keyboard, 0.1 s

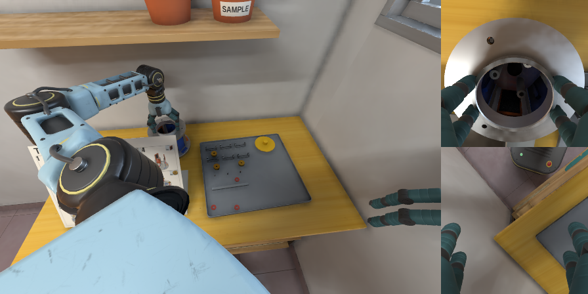R 331 306 73, 0 100 0, -85 0 53, 112, tips 19 -66 131, 19 66 131, -19 66 131, -19 -66 131. L -233 515 547, 0 100 -1, 99 0 17, 78, tips 19 47 131, 19 -47 131, -19 -48 131, -19 48 131. Base. Head 49 50. Camera 1467, 0 77 64, 100 0 0

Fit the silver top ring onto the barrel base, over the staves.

L> f3 x15
